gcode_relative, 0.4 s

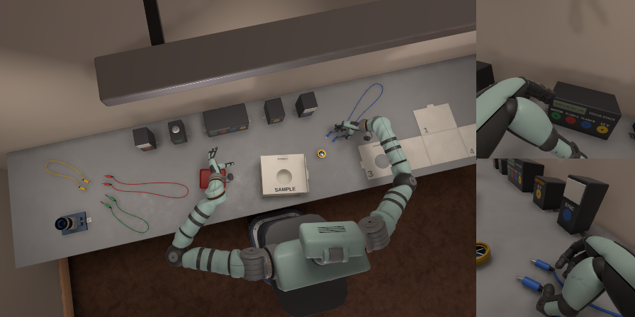R 538 -339 37, -29 44 -85, 84 55 0, 15, tips 14 20 91, 14 59 91, 5 36 62. L 524 254 215, 45 -64 -62, -82 -57 0, 81, tips 13 10 103, 18 -89 104, 3 -89 105. Base. Camera 254 257 1510, 19 -5 -98, -23 -97 0

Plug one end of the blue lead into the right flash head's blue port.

T1 G91 G1 X-10.8 Y14.8 Z-20.4 A-0.1 B0.0 C0.5 S15.7
